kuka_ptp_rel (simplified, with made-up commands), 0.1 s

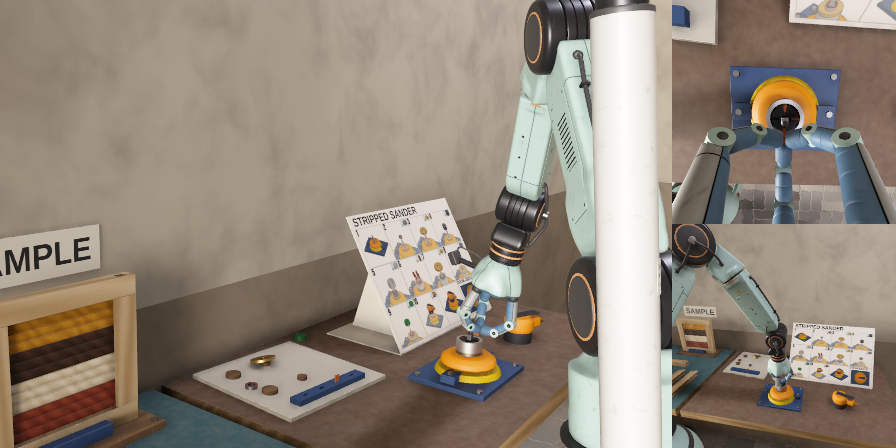R joints 51 21 122 37 28 35, 303 -319 940, 25 0 -97, -45 -88 -11, 1, tips 0 -9 133, 8 5 132, -6 3 132. Torso joints 288. Base. Camera -204 850 1365, 57 -80 -18, -81 -59 3

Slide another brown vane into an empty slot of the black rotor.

PTP_REL {A1 -0.06, A2 0.26, A3 -0.06, A4 0.23, A5 -0.18, A6 -0.21}
GRIP(0.0)
